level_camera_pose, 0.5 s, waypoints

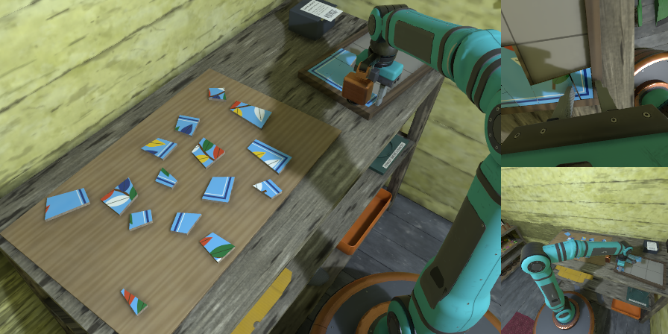R 331 818 954, 0 100 0, 77 0 -64, 39. Camera 856, 0 76 65, 100 0 0
R583704489500600500577500436039

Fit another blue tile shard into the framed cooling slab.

R583701489500600500577500436035
